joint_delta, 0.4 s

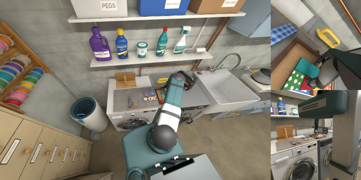R joints 40 77 68 11 -19, 551 -402 38, -27 -3 -96, 89 -39 -24, 30, tips 15 16 124, 15 78 125, 6 43 74. Torso joints 864. Base. Camera 12 152 958, 58 -17 -79, -28 -96 0

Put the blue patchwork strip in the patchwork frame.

R497483504513498501t500499500i500499500m500500500 B500500500
